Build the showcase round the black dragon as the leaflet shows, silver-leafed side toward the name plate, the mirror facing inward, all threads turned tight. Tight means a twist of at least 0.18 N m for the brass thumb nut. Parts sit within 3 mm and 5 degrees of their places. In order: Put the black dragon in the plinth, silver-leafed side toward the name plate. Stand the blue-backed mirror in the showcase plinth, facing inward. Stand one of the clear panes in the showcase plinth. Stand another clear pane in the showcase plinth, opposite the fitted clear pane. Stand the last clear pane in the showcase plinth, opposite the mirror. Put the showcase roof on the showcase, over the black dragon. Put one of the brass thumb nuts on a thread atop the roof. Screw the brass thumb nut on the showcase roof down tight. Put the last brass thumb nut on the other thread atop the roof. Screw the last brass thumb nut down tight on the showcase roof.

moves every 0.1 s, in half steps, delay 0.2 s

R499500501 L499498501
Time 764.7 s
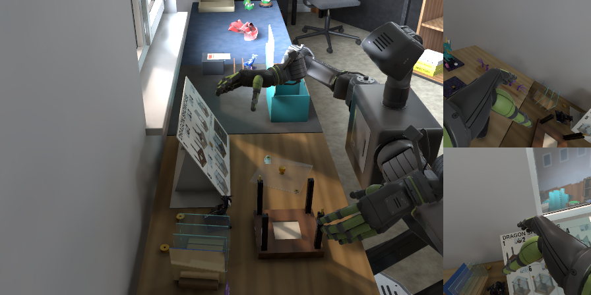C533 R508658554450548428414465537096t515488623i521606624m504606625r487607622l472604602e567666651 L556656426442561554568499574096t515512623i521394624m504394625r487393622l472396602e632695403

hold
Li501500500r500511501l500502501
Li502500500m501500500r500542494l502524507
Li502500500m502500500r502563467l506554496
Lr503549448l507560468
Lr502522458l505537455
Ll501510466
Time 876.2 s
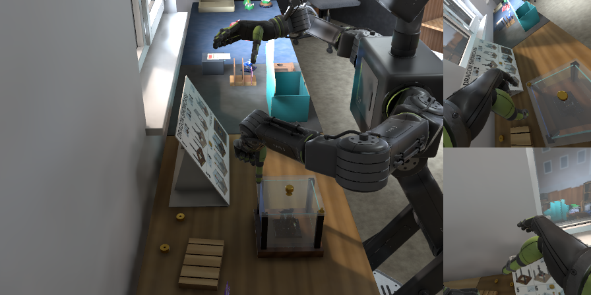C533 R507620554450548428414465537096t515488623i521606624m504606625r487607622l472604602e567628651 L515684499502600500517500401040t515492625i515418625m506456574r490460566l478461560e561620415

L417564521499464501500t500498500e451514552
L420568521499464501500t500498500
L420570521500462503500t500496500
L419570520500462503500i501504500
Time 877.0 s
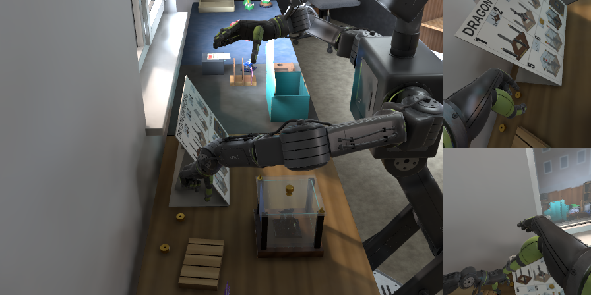C533 R507620554450548428414465537096t515488623i521606624m504606625r487607622l472604602e567628651 L477712508501600500566499425021t515479624i516430625m506456573r490460565l479461559e540627440

L447564516500476503500t500502500e484558564
L474552514500486503500e492546547
L493530504
hold
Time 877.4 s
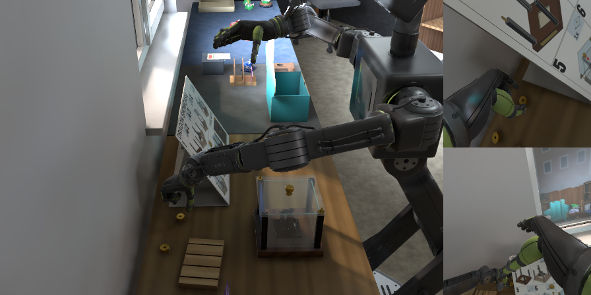C533 R507620554450548428414465537096t515488623i521606624m504606625r487607622l472604602e567628651 L463726512501600500580499440027t515482625i515424625m506456575r490460566l479461559e534639456

L503500497
hold
L501498499500498500500
hold
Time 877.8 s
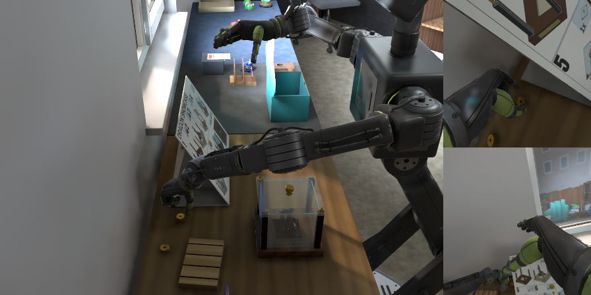C533 R507620554450548428414465537096t515488623i521606624m504606625r487607622l472604602e567628651 L462729513500600500581500441027t515482625i515424625m506456575r490460566l479461559e533642459

L503500491
L505508480
L505510477
hold
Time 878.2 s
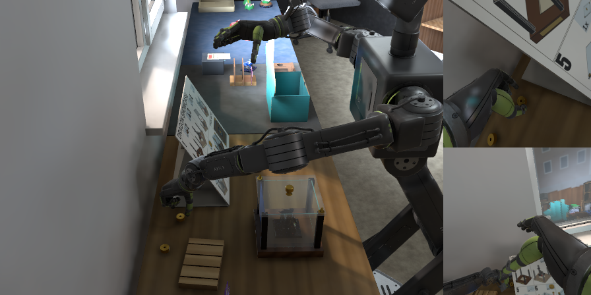C533 R507620554450548428414465537096t515488623i521606624m504606625r487607622l472604602e567628651 L462729511500600500581500442027t515482625i515424625m506456575r490460566l479461559e533642459

L503500497
hold
hold
hold
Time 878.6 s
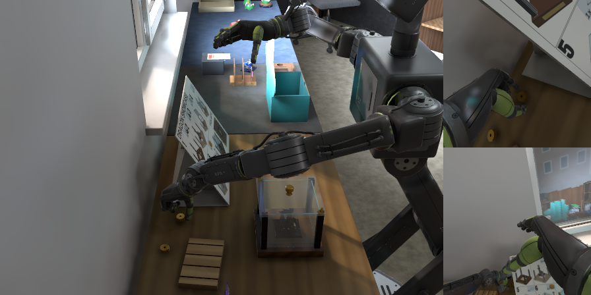C533 R507620554450548428414465537096t515488623i521606624m504606625r487607622l472604602e567628651 L462731509500600500581500442027t515482625i515424625m506456575r490460566l479461559e534644457

hold
L504496498
hold
hold
L503498497
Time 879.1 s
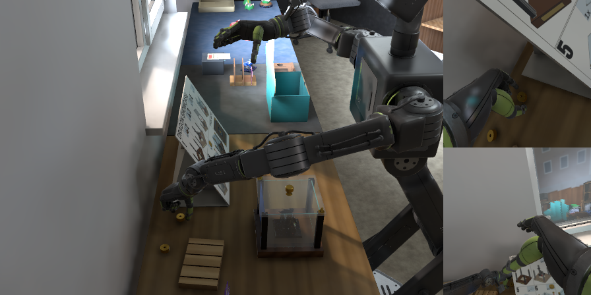C533 R507620554450548428414465537096t515488623i521606624m504606625r487607622l472604602e567628651 L462731509500600500581500442027t515482625i515424625m506456575r490460566l479461559e534644457

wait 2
L503502500
L503506500
L503508500501500501500
L503508500
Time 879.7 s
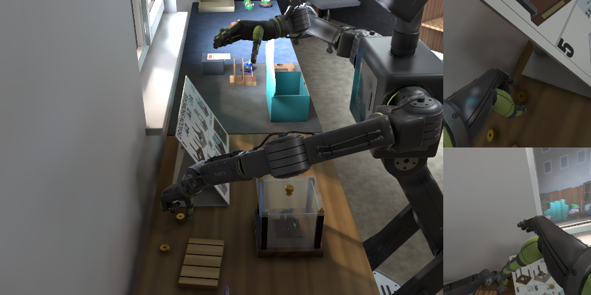C533 R507620554450548428414465537096t515488623i521606624m504606625r487607622l472604602e567628651 L462732509500600500581500442027t515482625i515424625m506456575r490460566l479461559e534644457

L504508498
L503508500
L503508500
L503508500
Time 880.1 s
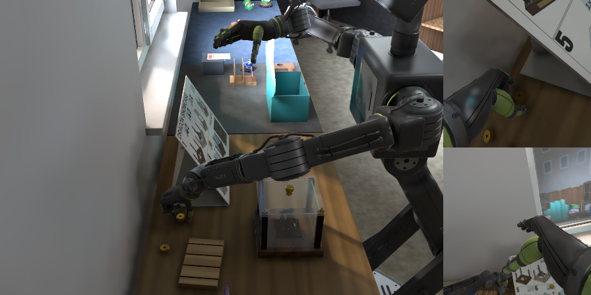C533 R507620554450548428414465537096t515488623i521606624m504606625r487607622l472604602e567628651 L462734509500600500581500442027t515482625i515424625m506456575r490460566l479461559e534646457

L504498498
hold
hold
hold
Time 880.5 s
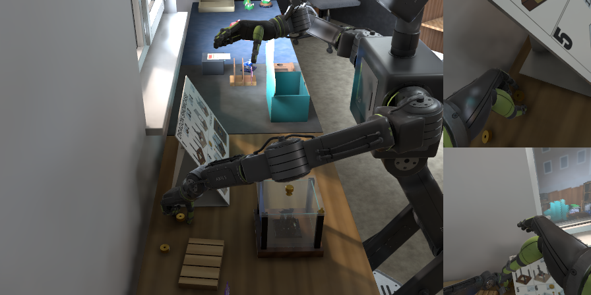C533 R507620554450548428414465537096t515488623i521606624m504606625r487607622l472604602e567628651 L463735509500600500581500442027t515483625i515424625m506456575r490460566l479461559e534647458

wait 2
L504496498t500495500i500503500
L507494498t500494500i500505500
Lt500494500
Lt500495500i500505500
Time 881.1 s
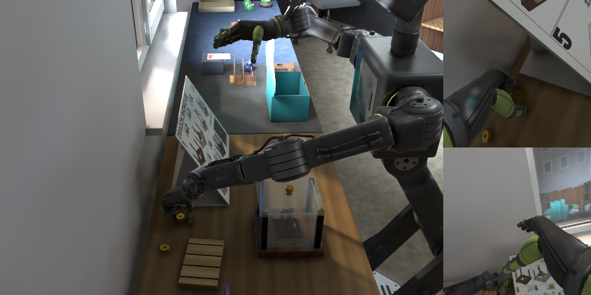C533 R507620554450548428414465537096t515488623i521606624m504606625r487607622l472604602e567628651 L463735509500600500581500442024t515480625i515426625m506456575r490460566l479461559e534647457

Lt500496500i500505500
Lt500496500i500505500
Lt500495500i500505500
Lt500495500i500505500
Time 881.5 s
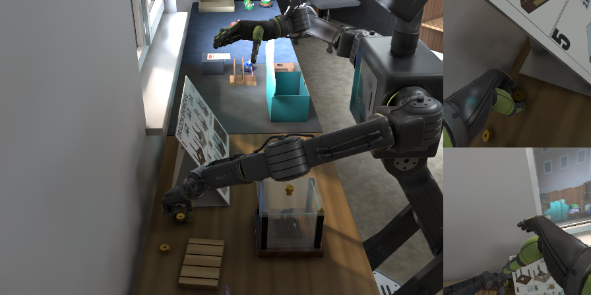C533 R507620554450548428414465537096t515488623i521606624m504606625r487607622l472604602e567628651 L463734509500600500581500442015t515474625i515432625m506456575r490460566l479461559e534646457

Lt500499500i500501500
Lt500496499i500505499m500500499r500500499
Lt500491497i501509497m500500497r500500497l500500498
Lt501488496i502512496
Li502511497m500500497r500500497l501500497
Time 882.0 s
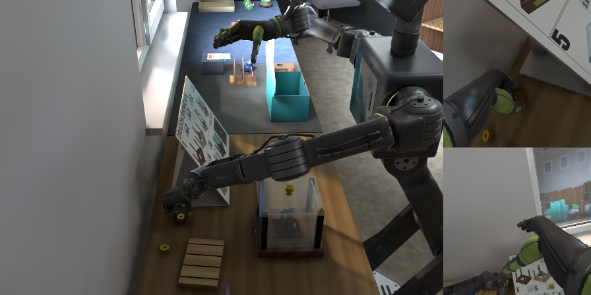C533 R507620554450548428414465537096t515488623i521606624m504606625r487607622l472604602e567628651 L463734509500600500581500442011t515472625i515434626m506456574r490460566l479461559e534646457

Lt501488497i502511497m500500497r500500497
L503494500i501511497m500500497r500500497l501500498
L503486500m500500497r500500497l500500498
L504474498
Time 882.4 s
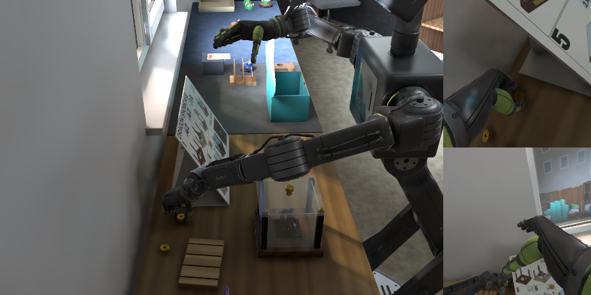C533 R507620554450548428414465537096t515488623i521606624m504606625r487607622l472604602e567628651 L463734509500600500581500442010t515471624i516435625m507456570r490460562l479461556e534646457

L513446498500504500500m500500497r500499497l500500498
L525420496501510499500
L549416497501522499500m500500497r500499498l500499498e513442449
L571424498501530499500
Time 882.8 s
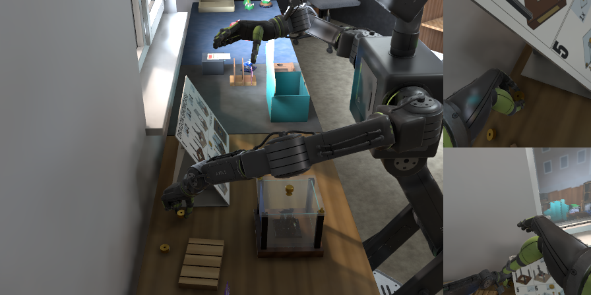C533 R507620554450548428414465537096t515488623i521606624m504606625r487607622l472604602e567628651 L464729509500600500581500441010t515471624i515435625m507456567r490460559l479461554e534641455

L578428499501534499500m500499498r499499498
L578430499503536497500
L578430499503536497500m500499499r500499499l500499499
L578430499503536497500
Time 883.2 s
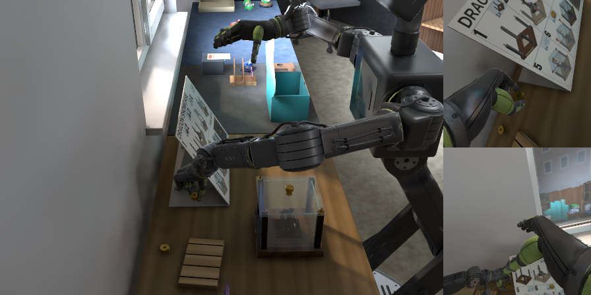C533 R507620554450548428414465537096t515488623i521606624m504606625r487607622l472604602e567628651 L479710510501600501565501424010t515471624i515435625m507455564r490459557l479460552e540628439

L578428499503536497500e530480457
L578430499503534497500e527476465
L578430499503534497500
L579434500501534499500
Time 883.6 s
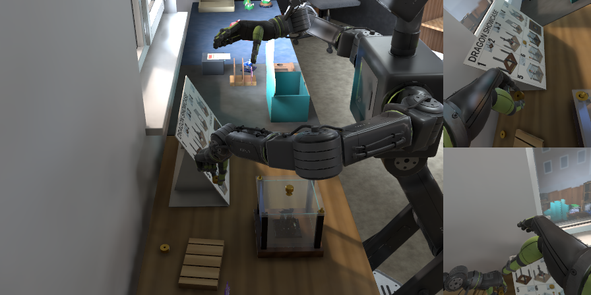C533 R507620554450548428414465537096t515488623i521606624m504606625r487607622l472604602e567628651 L493697510502600502546501411010t515471624i515435625m507455563r490458556l478459551e545625431

L586452499499530501500
L591474500496522504500
L574502501497514503500e518488484
L551520501499506501500
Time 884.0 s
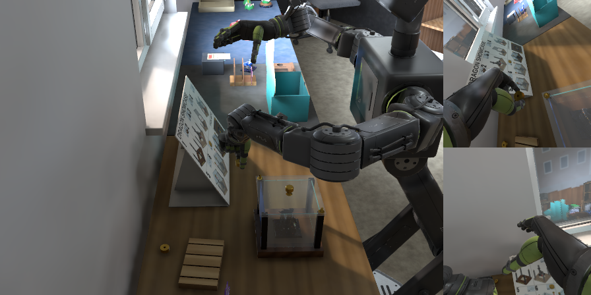C533 R507620554450548428414465537096t515488623i521606624m504606625r487607622l472604602e567628651 L510684510502600502523502403010t515471624i515435625m507455563r490458556l478459551e552621423

L525516499
L508504500
hold
hold
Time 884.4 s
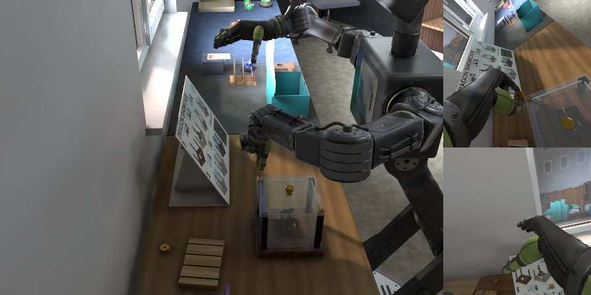C533 R507620554450548428414465537096t515488623i521606624m504606625r487607622l472604602e567628651 L522686510500600500517500401010t515471624i515435625m507455563r490458556l478459551e555619421

hold
hold
L503500500
L503506500
L503510500
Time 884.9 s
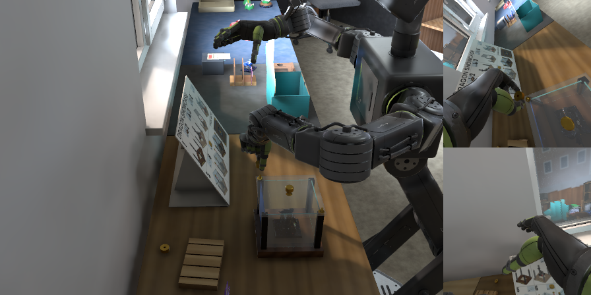C533 R507620554450548428414465537096t515488623i521606624m504606625r487607622l472604602e567628651 L522686510500600501517500402010t515471624i515435625m507455563r490458556l478459551e555619421

L503508500
L503508500
L503508500
L503508500
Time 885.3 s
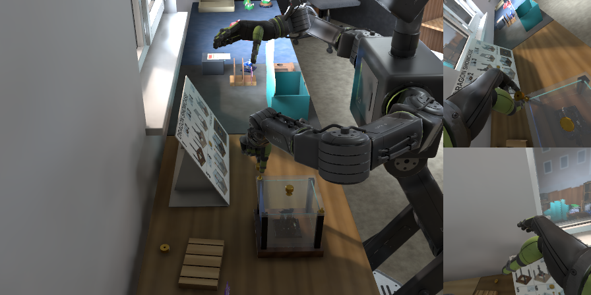C533 R507620554450548428414465537096t515488623i521606624m504606625r487607622l472604602e567628651 L522688510501600501517500402010t515471624i515435625m507455563r490458556l478459551e554620421

L503508500
L503508500
L503508500
L503508500
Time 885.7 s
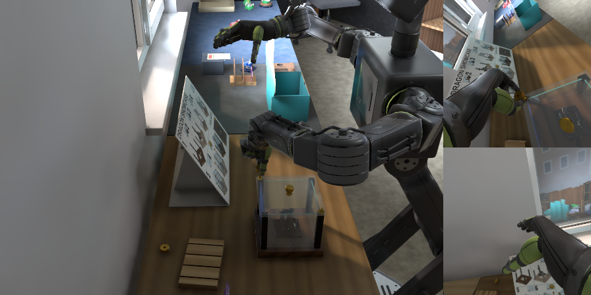C533 R507620554450548428414465537096t515488623i521606624m504606625r487607622l472604602e567628651 L522691511501600500517500401010t515471624i515435625m507455563r490458556l478459551e554621421

L503508500
L503506500
L503506500
L501506499
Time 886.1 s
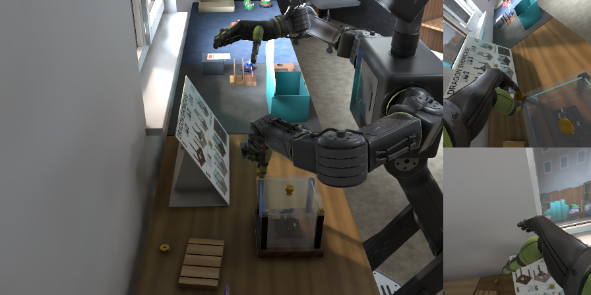C533 R507620554450548428414465537096t515488623i521606624m504606625r487607622l472604602e567628651 L522693511501600500517500401010t515471624i515435625m507455563r490458556l478459551e553622421

L503498500
L503494500
hold
hold
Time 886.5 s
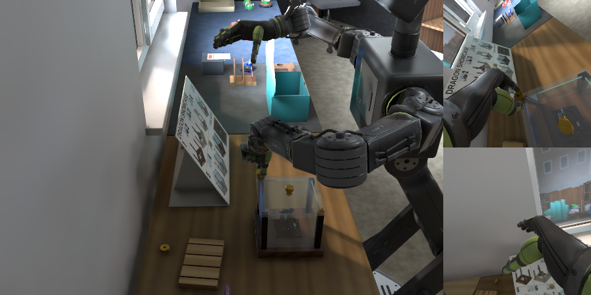C533 R507620554450548428414465537096t515488623i521606624m504606625r487607622l472604602e567628651 L522694511501600500517500401011t515471624i515435625m507455563r490458556l478459551e553623421

hold
hold
hold
L500494500
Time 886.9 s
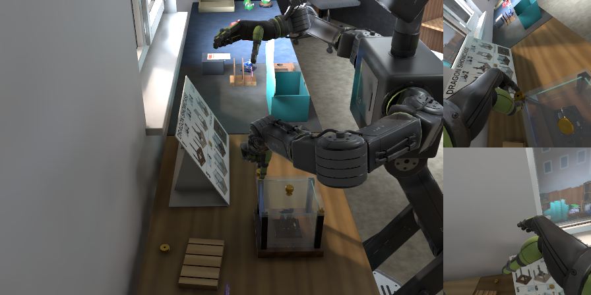C533 R507620554450548428414465537096t515488623i521606624m504606625r487607622l472604602e567628651 L522693511501600500517500401011t515471624i515435625m507455563r490458556l478459551e553623421

L500492500
hold
L501502499
L501506499
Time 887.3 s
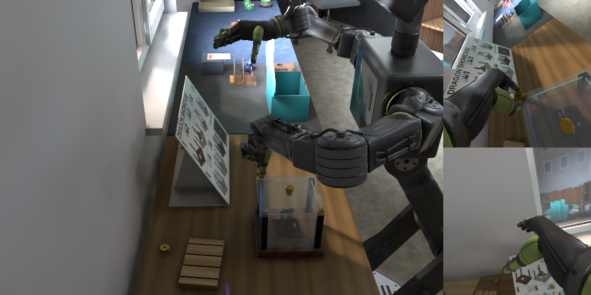C533 R507620554450548428414465537096t515488623i521606624m504606625r487607622l472604602e567628651 L522693511500600500517500401011t515471624i515435625m507455563r490458556l478459551e553623421

L503506500
L503506500
L503506500
L500504500
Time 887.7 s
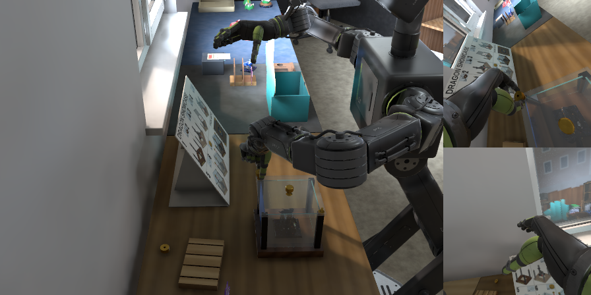C533 R507620554450548428414465537096t515488623i521606624m504606625r487607622l472604602e567628651 L522694511501600500517500402011t515471624i515435625m507455563r490458556l478459551e553623421

L500504500
L503498500
hold
hold
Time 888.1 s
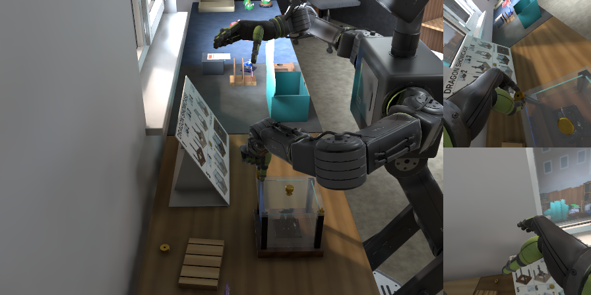C533 R507620554450548428414465537096t515488623i521606624m504606625r487607622l472604602e567628651 L522695510501600500517500401011t516471624i515436625m507455563r490458556l478459551e553624422

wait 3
L500498500t500491498i502509498r500499500
Lt500497499i501503499
Lt500501500i500499500r500501500
Lt500503500i499497500r500501500
Lt500504500i500495500
Li500496500
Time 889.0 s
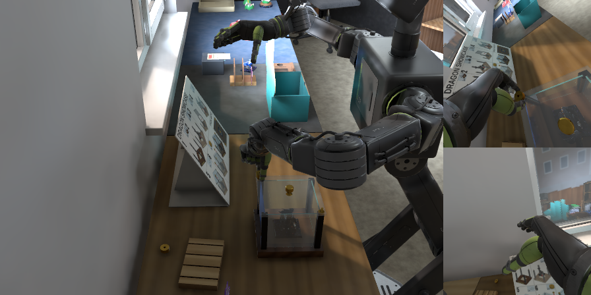C533 R507620554450548428414465537096t515488623i521606624m504606625r487607622l472604602e567628651 L522695510501600500517500401013t516473624i515434625m507455563r490458556l478459551e553624422

Lt500503500i500498500m500501503r500501502l500501501
Li500499500m500501506r500501504l500501503
hold
L503496500499500501500m499500506r499501506l501501505
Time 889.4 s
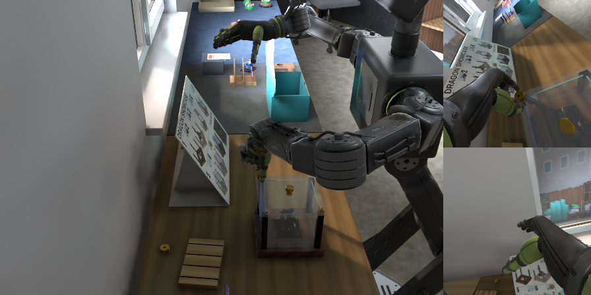C533 R507620554450548428414465537096t515488623i521606624m504606625r487607622l472604602e567628651 L522695511501600500517500401018t515476624i515430625m507455565r491459557l478459552e553624422

L503494497m499501505
L503494497m500501504r500500504l500500503
Lm500500502r500500502l500500502
Lm500500501r500500502l500500502
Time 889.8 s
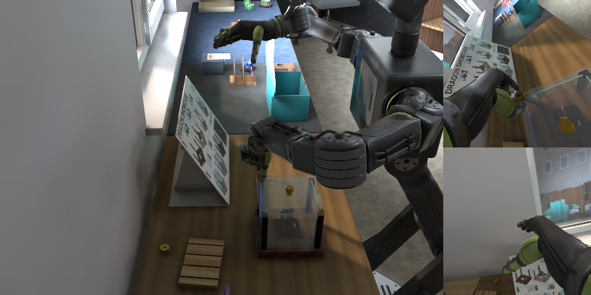C533 R507620554450548428414465537096t515488623i521606624m504606625r487607622l472604602e567628651 L522695510500600500517500402019t515477624i515429625m506457572r490460564l479461557e553623422

Lm500500501
Lt500495500i500504500
hold
Lt500495500i500504500
Lt500496500i500504500
Lt500496500i500504500
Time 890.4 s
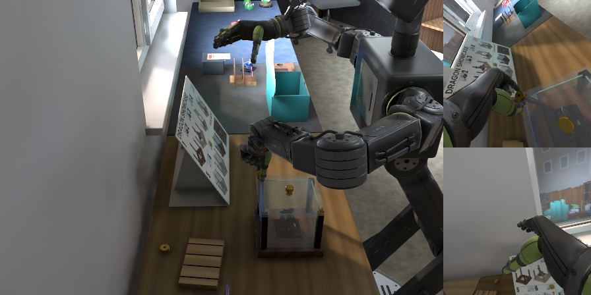C533 R507620554450548428414465537096t515488623i521606624m504606625r487607622l472604602e567628651 L522694510500600500517500401014t515474624i515432625m506457574r490460566l478461559e553623421

Lt500499500i500501500
Lt500495498i500505498m500500499r500500499
Lt500491497i501509497m500500497r500500497l501500497
Lt500489497i501511497
Lt501490497m500500497r500500497
Lm500500497r500500497l501500498
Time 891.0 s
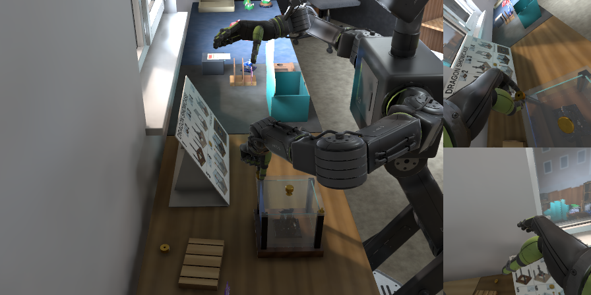C533 R507620554450548428414465537096t515488623i521606624m504606625r487607622l472604602e567628651 L522694510500600500517500401010t515470624i515434625m506457572r490460564l479461558e553623421

Lm500500497l500500498
Lm500500497r500500497l500500498
Lm500500497l500500498
Lm500500497r500499497l500499498
hold
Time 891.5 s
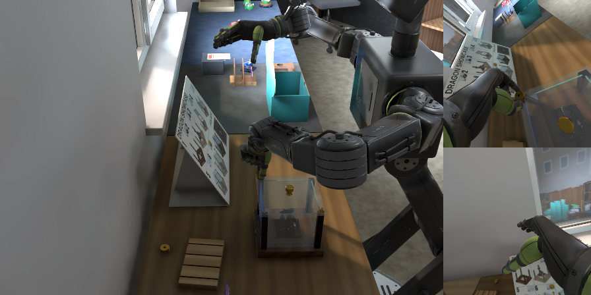C533 R507620554450548428414465537096t515488623i521606624m504606625r487607622l472604602e567628651 L522695510500600500517500401009t515470624i515435625m507457568r490460560l479460555e553623421

Lm500499497r500499498l500499498
hold
hold
Lm500499499r500499499l500499499
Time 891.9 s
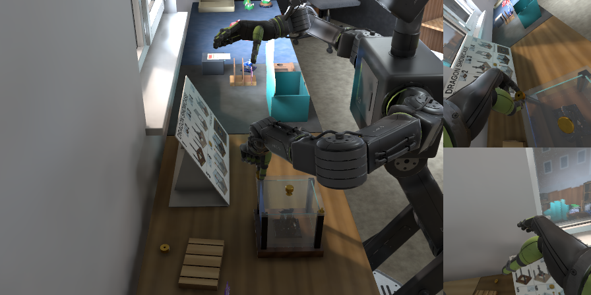C533 R507620554450548428414465537096t515488623i521606624m504606625r487607622l472604602e567628651 L522695510500600500517500401010t515470624i515435625m507456565r490459558l478459552e553623421

hold
hold
Lr499498499
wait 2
Lt501494498i501506498m500500501r500501501l500500501
Lt500504500i500496500m500500502r501502502l500501502
Lt500505500i500495500m500500503r501501503
Ll501501502
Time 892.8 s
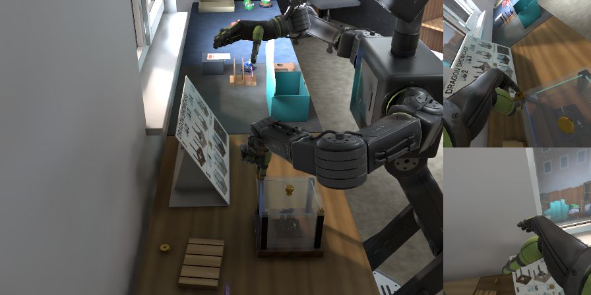C533 R507620554450548428414465537096t515488623i521606624m504606625r487607622l472604602e567628651 L522695510500600500517500401011t515471624i515434625m507455563r490458556l478458551e553623421

Lm500500502r500500502
Lm500501502l501500502
Lt500499500i500502500r500501502
Lt500494499i500506499m500500502
Lt501487498i501512498
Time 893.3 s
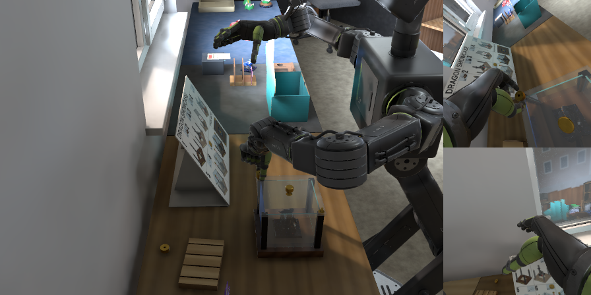C533 R507620554450548428414465537096t515488623i521606624m504606625r487607622l472604602e567628651 L522694510500600500517500401017t515475624i515430625m507456567r491459560l479459554e553623421

Lt501484497i502515497
Lt498487497i503514497
Lt497487497r500500501l500500501
Li503514496m500500501
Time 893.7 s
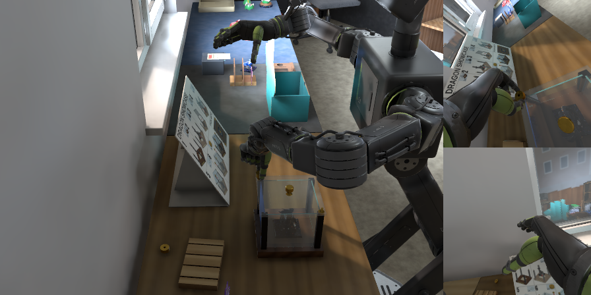C533 R507620554450548428414465537096t515488623i521606624m504606625r487607622l472604602e567628651 L522694510500600500517500401010t515470624i516435625m507455568r491459561l479459555e553623421

Lt498486497i504514496
Lt498485497
Lt498484497i504515496
Lt499483497i502515496
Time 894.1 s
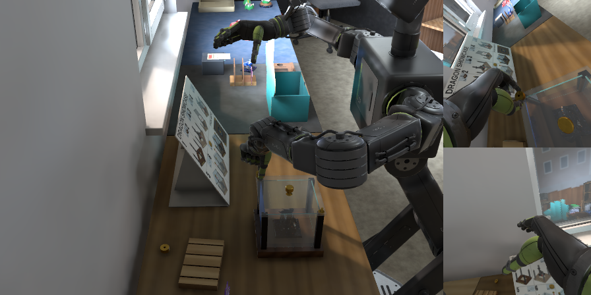C533 R507620554450548428414465537096t515488623i521606624m504606625r487607622l472604602e567628651 L522694510500600500517500402009t510469624i520436625m507455569r491459562l479459556e553623421

Lt501483497i501516496
Lt503484497
Lt497498500i503502500
Lt495501500i504499500
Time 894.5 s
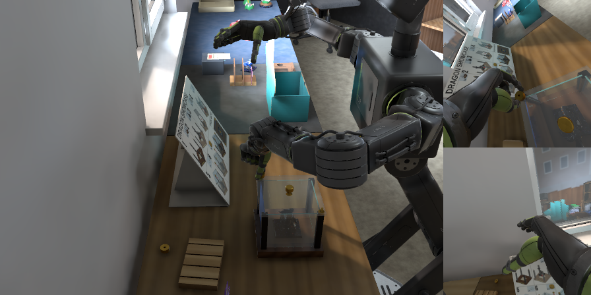C533 R507620554450548428414465537096t515488623i521606624m504606625r487607622l472604602e567628651 L522694510500600500517500402003t503466624i527439626m507455569r491459562l479459556e553623421

Lt496502499i504498499
Lt501505499i499495499
Lt508507500i493493500
Lt513508500i487493500
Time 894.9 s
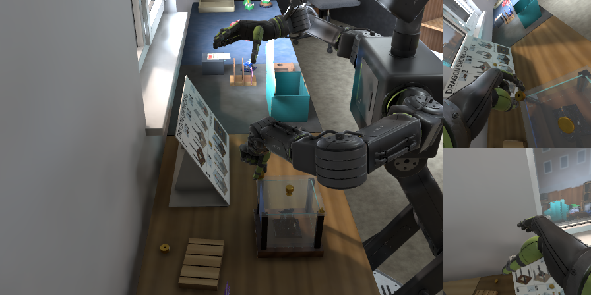C533 R507620554450548428414465537096t515488623i521606624m504606625r487607622l472604602e567628651 L522694510500600500517500402004t498466624i531438625m507455569r491459562l479459556e553623421

Lt514505500i487495500
Lt509499499i492501499
Lt504491498i497509498
Lt502486497i501515497
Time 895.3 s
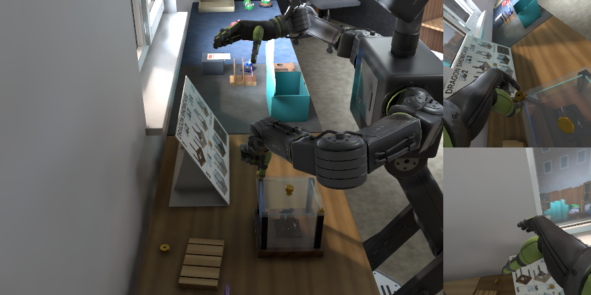C533 R507620554450548428414465537096t515488623i521606624m504606625r487607622l472604602e567628651 L522694510500600500517500401015t514473623i516431625m507455569r491459562l479459556e553623421

Lt498486497i502515497
hold
Lt497487497i503514497
Lt498486497i504514496
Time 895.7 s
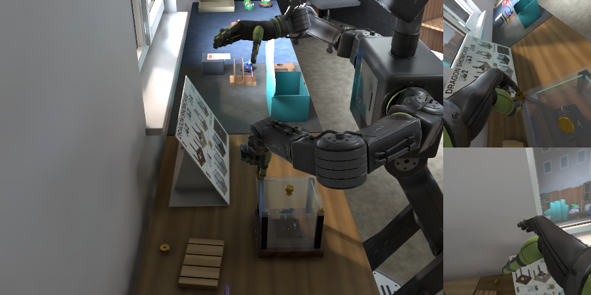C533 R507620554450548428414465537096t515488623i521606624m504606625r487607622l472604602e567628651 L522694510500600500517500401010t514470623i515435625m507455569r491459562l479459556e553623421

Lt498485497i505514496
Lt498484497i504515496
Lt499483497i503515496
Lt500483497i501515496
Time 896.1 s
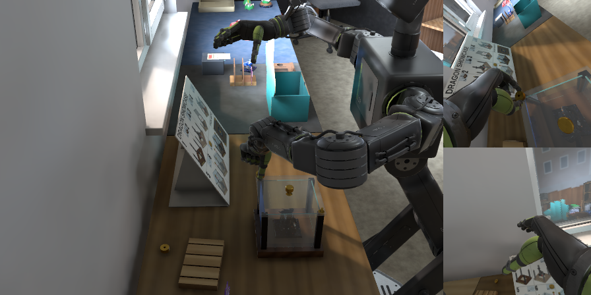C533 R507620554450548428414465537096t515488623i521606624m504606625r487607622l472604602e567628651 L522694510500600500517500402008t509469624i521436625m507455569r491459562l479459556e553623421

Li499515496
Lt497497500i502502500
Lt497500500i504500500
Lt496502500i505498500
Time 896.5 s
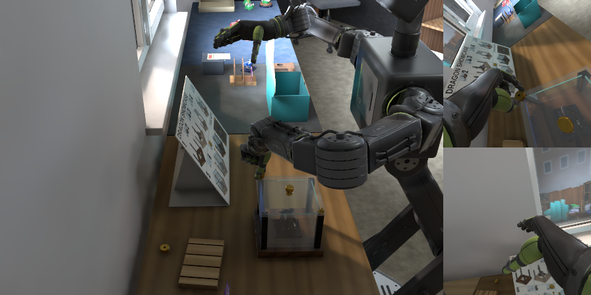C533 R507620554450548428414465537096t515488623i521606624m504606625r487607622l472604602e567628651 L522694510500600500517500402003t502465624i527440626m507455569r491459562l479459556e553623421

Lt499503499i502497499
Lt504507500i495494500
Lt512508500i489492500
Lt514507500i486494500
